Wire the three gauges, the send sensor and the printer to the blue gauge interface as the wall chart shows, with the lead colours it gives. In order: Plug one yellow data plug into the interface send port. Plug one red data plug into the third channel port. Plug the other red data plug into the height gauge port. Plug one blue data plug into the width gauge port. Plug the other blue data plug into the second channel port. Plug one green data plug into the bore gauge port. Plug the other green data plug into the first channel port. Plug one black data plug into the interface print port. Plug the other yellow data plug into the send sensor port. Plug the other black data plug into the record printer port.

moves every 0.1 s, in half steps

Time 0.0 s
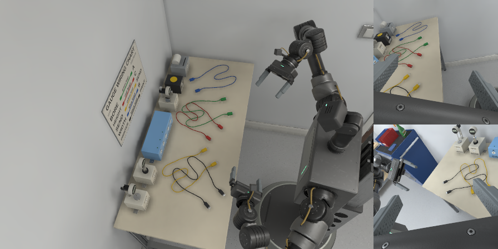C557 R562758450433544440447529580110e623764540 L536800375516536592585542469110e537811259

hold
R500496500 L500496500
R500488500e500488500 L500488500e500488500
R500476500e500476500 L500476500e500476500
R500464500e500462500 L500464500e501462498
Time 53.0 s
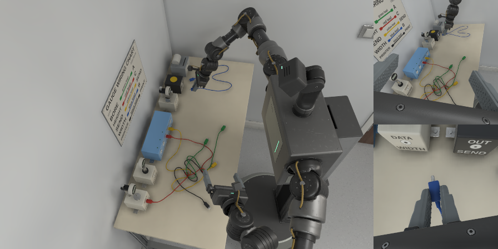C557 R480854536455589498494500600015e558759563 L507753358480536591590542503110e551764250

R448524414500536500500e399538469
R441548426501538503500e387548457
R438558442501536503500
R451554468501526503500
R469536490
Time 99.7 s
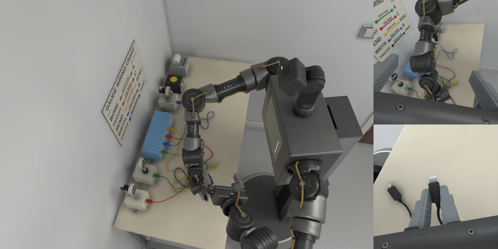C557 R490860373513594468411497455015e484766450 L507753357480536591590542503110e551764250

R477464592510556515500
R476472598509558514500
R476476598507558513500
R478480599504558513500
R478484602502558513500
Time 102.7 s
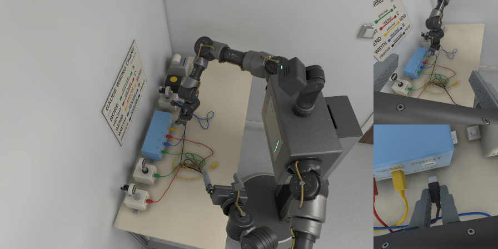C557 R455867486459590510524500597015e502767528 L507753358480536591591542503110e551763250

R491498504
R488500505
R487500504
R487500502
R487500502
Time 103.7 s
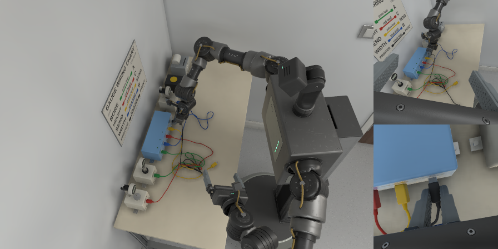C557 R450867488459591510523500597015e501767527 L507753357480536591590543503110e551763250

R483500507
R478500507
R477500509
R473500508501502503500
R475500509
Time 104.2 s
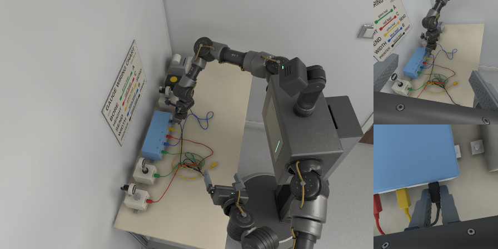C557 R449867488460591510523500597015e501767526 L507753357480536591590543503110e551763250

R472500510
R496502503499500502500
R496502503500500504500
hold
hold
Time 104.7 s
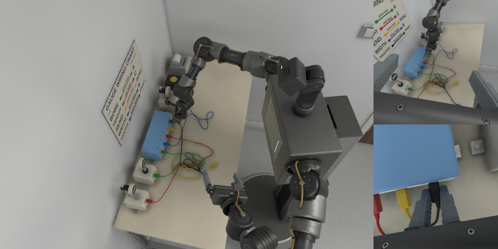C557 R449867488460591509523500597015e501767527 L507753358480536591591542503110e551763250

R496502503502500501500
hold
R496500503501500503500
R499500502
R502500501
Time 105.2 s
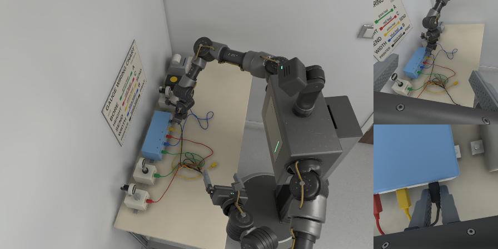C557 R449867488460591510524500597015e501767527 L507753357480536591590542503110e551763250

R504500502
hold
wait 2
R504500502500500500515
hold
hold
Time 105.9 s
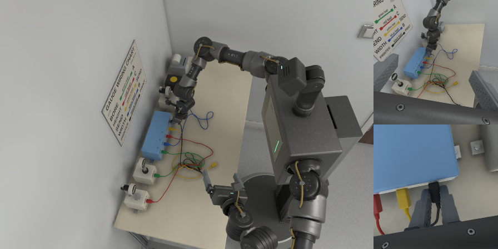C557 R449867488459591510524501597015e502767527 L507753358480536591591542503110e551763250

hold
hold
R505488498
R513468496
R523450494499506497500
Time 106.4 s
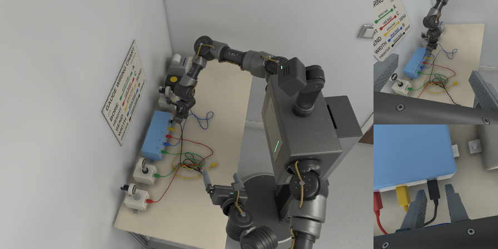C557 R450865488459591510523500597030e502766528 L507753358480536591591542503110e551763250

R527442492496516495500
R530448486492526494500
R529458479490532493500
R531472471490536493500
R532482465491538491500
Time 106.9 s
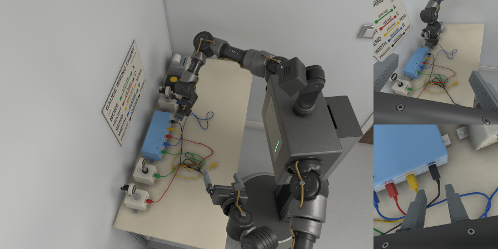C557 R457853484465593512543505590030e500760527 L507753358480536591591542503110e551763250

R532488460491538491500e470490455
R533492459493538492500e466484453
R534494457493538492500e465476446
R534496457494540490500e463466442
R533496454494542490500e465466434
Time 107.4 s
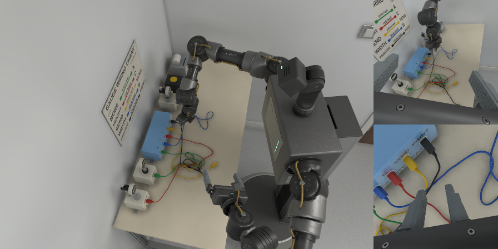C557 R465851474476596515570507571030e492755515 L507753358480536591591542503110e551764250

R535498455496542491500e466468435
R537498452496544491500e471478435
R537498452497544492500e474486437
R539498451498546490500e476484433 Le503500499
R539498448498548490500e480486435
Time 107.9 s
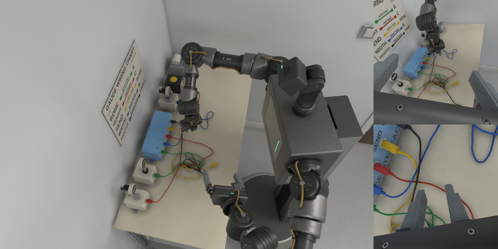C557 R474851463488598518590503544030e485750499 L507753358480536591591542503110e551763250

R540500444500552491500e482496434
R543500444503552490500e483496433
R544500442505554491500e485496429
R544500442506554492500e487496430
R546502438507556490500e491498427
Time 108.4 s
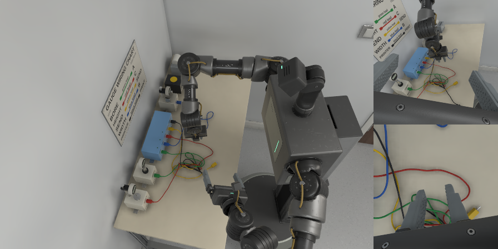C557 R485851448505597522600495497030e481749482 L507753358480536591591542503110e551763250

R548506439509556491500e493508431
R549508437511558492500e496518435
R549508437513558493500e498512431
R547510436517558493500e501514424
R547514436519558494500e507526431
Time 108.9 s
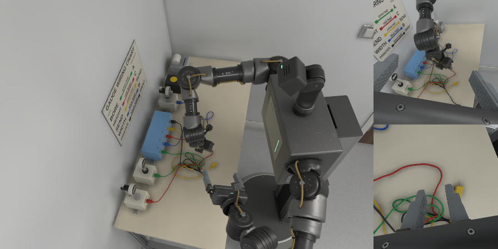C557 R496853433523594525586492450030e481751465 L507753358480536591590543503110e551763250

R545526440519556494500
R538534450520556497500
R526542468517544498500
R512540486510526498500
R504528497
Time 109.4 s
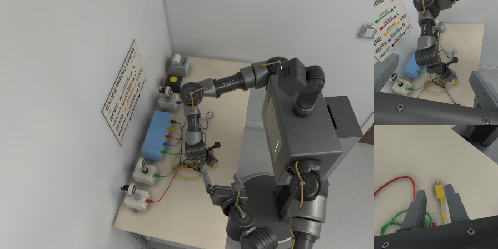C557 R504861422536589526559499420030e483763454 L507753357480536591591542503110e551764250

hold
hold
hold
R498520499500498500500
R497542496500496500500
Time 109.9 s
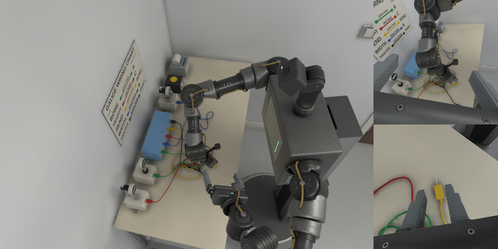C557 R504863422536589526559499419030e483765453 L507753358480536591590542503110e551764250

R499558497500496500500
R499556497
R500550500
R500538500e508522489
R499526502
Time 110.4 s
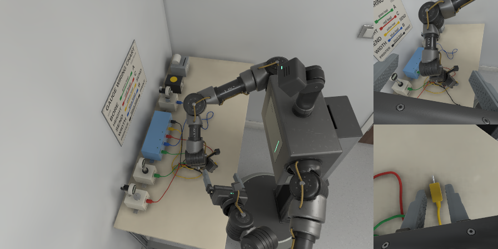C557 R504876422536589527561499420030e486774449 L507753358480536591591542503110e551764250

R500514500
R500506500
hold
hold
R500500500500500500470
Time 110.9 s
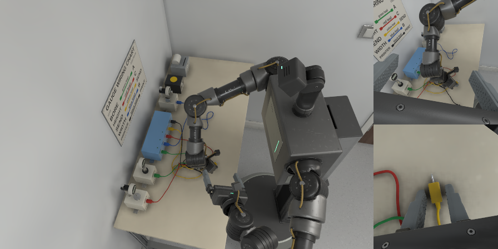C557 R504878422536589527561499420030e486775449 L507753358480536591591542503110e551764250

hold
hold
hold
hold
hold
R502476501
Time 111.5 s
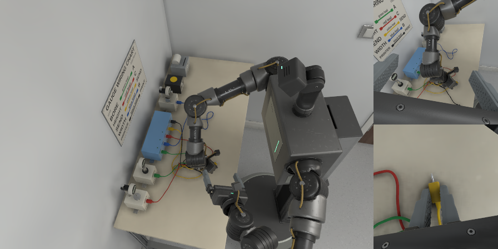C557 R504878422536589527561499420015e486775448 L507753358480536591591542503110e551764250

R502452501499498502500
R498430504497492501500
R498422512493482501500
R494428537490472502500e482430547
R490444562487466502500e483436563
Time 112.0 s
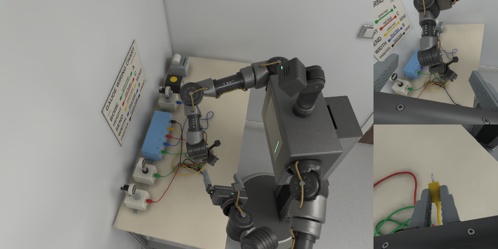C557 R504863424531591527569497428015e482763455 L507753357480536591590542503110e551764250

R485460580486462502500e487442577
R483468588486460502500
R483474588487460502500
R485478589489460503500
R483480588491458504500
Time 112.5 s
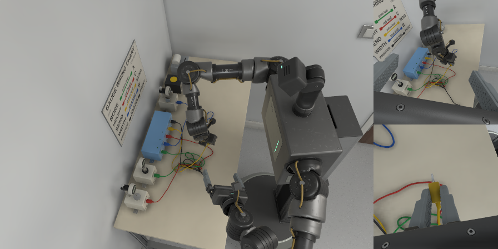C557 R499854447519595525591492458015e481751475 L507753358480536591590542503110e551763250

R484484591491458504500
R484486591493460505500
R483488593493460505500
R483490593493458505500e528496601
R482492590495458506500
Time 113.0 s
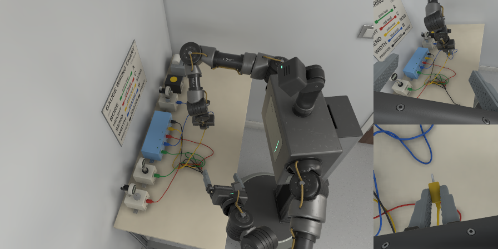C557 R495851469507597523600495493015e485745498 L507753357480536591591542503110e551763250

R484494591496458507500
R483496588496460507500
R485498585497460505500e552506599
R484500582499462506500e560516601
R486502578499464506500e561512591
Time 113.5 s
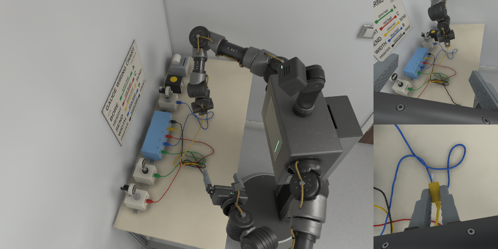C557 R491851490494598520597500526015e496746522 L507753358480536591590542503110e551763250

R487504577501466507500e567512587
R486502570501466507500e568520581
R488502566501468507500
R488502566501470507500
R488506566503470506500e575522564 Le500502500
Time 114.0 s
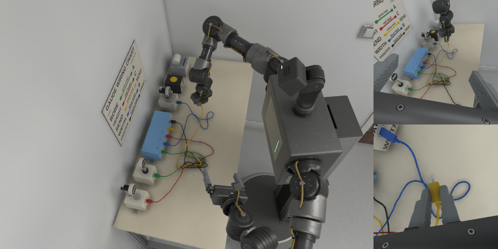C557 R488851508484597518586505551015e513750542 L507753358480536591590542503110e551763250

R489506564503470506500
R488508561503472506500
R488508557503474506500
R488508557503472506500
R490508558503472506500
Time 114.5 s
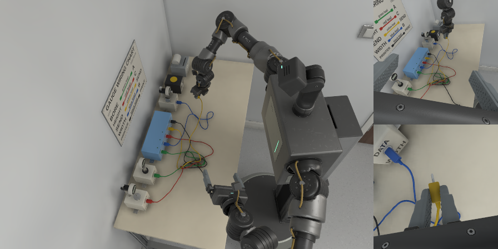C557 R485853522475596516571507570015e530753553 L507753358480536591591542503110e551764250

R489510560503472506500
R489512560505472507500
R488514561505472507500
R487516563508472506500
R487516563508470506500
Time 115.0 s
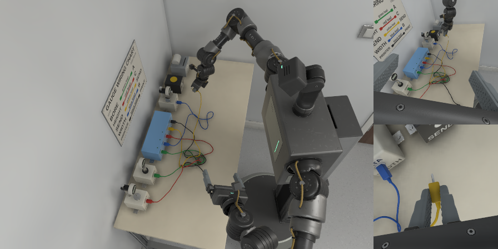C557 R482857536468594514555506584015e544755559 L507753358480536591591542503110e551764250

R486518565508470506500
R485520567509468509500
R478530568511466510500
R472538562511464508500
R471538541510474507500
